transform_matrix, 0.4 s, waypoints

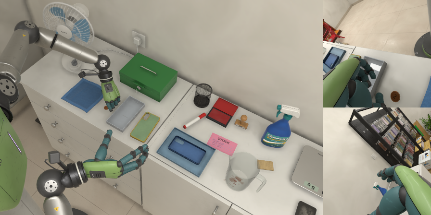R 475 -29 506, 56 83 -6, 83 -55 9, 96, tips 15 -12 123, 21 106 124, 4 106 125, -13 107 122, -28 104 102. L 380 457 43, 0 5 -100, -26 97 4, 19, tips 16 -23 107, 17 -71 107, 7 -44 74, -10 -40 66, -22 -39 60. Camera 506 -490 1270, 8 60 -80, 100 -9 3
right matrix: -0.041 0.830 0.556 0.475 0.096 -0.551 0.829 -0.029 0.994 0.087 -0.058 0.506; gripper: 0.096; thumb: 0.015 -0.012 0.123; index: 0.021 0.106 0.124; middle: 0.004 0.106 0.125; ring: -0.013 0.107 0.122; little: -0.028 0.104 0.102
left matrix: -0.966 -0.257 0.005 0.380 -0.257 0.965 0.045 0.457 -0.016 0.042 -0.999 0.043; gripper: 0.019; thumb: 0.016 -0.023 0.107; index: 0.017 -0.071 0.107; middle: 0.007 -0.044 0.074; ring: -0.010 -0.040 0.066; little: -0.022 -0.039 0.060

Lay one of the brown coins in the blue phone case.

right matrix: -0.040 0.830 0.556 0.476 0.097 -0.551 0.829 -0.029 0.994 0.087 -0.058 0.506
left matrix: -0.941 -0.339 -0.010 0.358 -0.339 0.941 0.003 0.476 0.008 0.007 -1.000 0.030; gripper: 0.021; thumb: 0.016 -0.022 0.107; ring: -0.010 -0.040 0.067; little: -0.021 -0.039 0.059
